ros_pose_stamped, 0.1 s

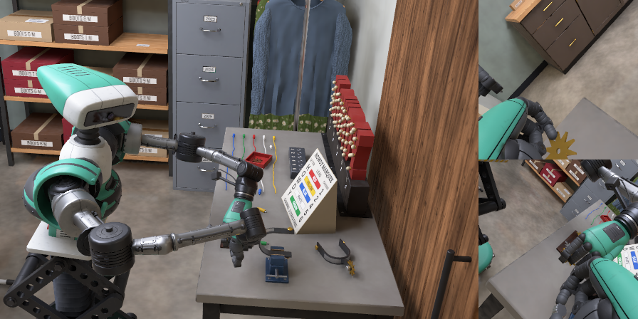R 489 -271 147, 0 7 -100, -18 98 7, 4, tips 18 33 106, 18 59 108, 7 45 64, -11 42 57, -22 41 52. L 479 -114 98, -2 -3 -100, 33 94 -4, 17, tips 17 -24 107, 17 -69 109, 6 -43 69, -10 -41 61, -21 -41 55. Base. Camera 438 -1522 1033, 4 91 -42, 100 -2 5
right_pose: {position: {x: 0.4894, y: -0.2710, z: 0.1470}, orientation: {x: -0.089, y: 0.995, z: 0.036, w: 0.001}}
right_gripper: {position: 0.0037}
right_thumb: {thumb_x: 0.0179, thumb_y: 0.0331, thumb_z: 0.1063}
right_index: {index_x: 0.0184, index_y: 0.0587, index_z: 0.1082}
right_middle: {middle_x: 0.0066, middle_y: 0.0450, middle_z: 0.0643}
right_ring: {ring_x: -0.0106, ring_y: 0.0425, ring_z: 0.0567}
right_little: {little_x: -0.0221, little_y: 0.0414, little_z: 0.0518}
left_pose: {position: {x: 0.4789, y: -0.1138, z: 0.0984}, orientation: {x: -0.170, y: -0.985, z: 0.017, w: 0.006}}
left_gripper: {position: 0.0173}
left_thumb: {thumb_x: 0.0172, thumb_y: -0.0238, thumb_z: 0.1068}
left_index: {index_x: 0.0169, index_y: -0.0686, index_z: 0.1087}
left_middle: {middle_x: 0.0062, middle_y: -0.0434, middle_z: 0.0688}
left_ring: {ring_x: -0.0103, ring_y: -0.0412, ring_z: 0.0606}
left_little: {little_x: -0.0214, little_y: -0.0405, little_z: 0.0547}
base: {forward: 0.0000, left: 0.0000, turn_left: 0.000}

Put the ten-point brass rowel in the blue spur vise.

right_pose: {position: {x: 0.4896, y: -0.2710, z: 0.1469}, orientation: {x: -0.089, y: 0.995, z: 0.036, w: 0.001}}
right_gripper: {position: 0.0000}
right_thumb: {thumb_x: 0.0181, thumb_y: 0.0353, thumb_z: 0.1051}
right_index: {index_x: 0.0192, index_y: 0.0536, index_z: 0.1055}
right_middle: {middle_x: 0.0066, middle_y: 0.0449, middle_z: 0.0644}
right_ring: {ring_x: -0.0099, ring_y: 0.0429, ring_z: 0.0558}
right_little: {little_x: -0.0209, little_y: 0.0406, little_z: 0.0517}
left_pose: {position: {x: 0.4821, y: -0.1140, z: 0.0990}, orientation: {x: -0.170, y: -0.985, z: 0.011, w: -0.005}}
left_gripper: {position: 0.0022}
left_thumb: {thumb_x: 0.0171, thumb_y: -0.0264, thumb_z: 0.1055}
left_index: {index_x: 0.0178, index_y: -0.0636, index_z: 0.1071}
left_middle: {middle_x: 0.0062, middle_y: -0.0434, middle_z: 0.0694}
left_ring: {ring_x: -0.0105, ring_y: -0.0415, ring_z: 0.0604}
left_little: {little_x: -0.0210, little_y: -0.0405, little_z: 0.0546}
base: {forward: -0.0002, left: -0.0001, turn_left: 0.000}
